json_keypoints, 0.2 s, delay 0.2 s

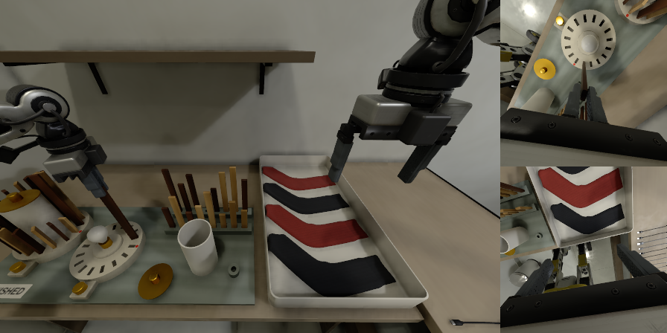R 353 -197 376, 0 0 -100, 0 -100 0, 110. L 429 385 257, 0 0 -100, 92 39 0, 13. Base. Camera 128 2 548, 82 2 -58, 2 -100 0
{"right": {"points": [352.8, -196.6, 495.7, 352.8, -131.5, 375.7, 352.9, -261.5, 375.6]}, "left": {"points": [428.8, 385.0, 377.3, 443.7, 391.1, 257.2, 413.6, 378.2, 257.3]}, "base": [0.0, 0.0, 0.000]}

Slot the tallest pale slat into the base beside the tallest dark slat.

{"right": {"points": [352.7, -196.7, 495.4, 352.7, -131.7, 375.4, 352.8, -261.7, 375.4]}, "left": {"points": [442.7, 344.2, 414.8, 462.3, 351.1, 294.8, 423.3, 336.3, 294.8]}, "base": [-0.1, 0.1, 0.000]}
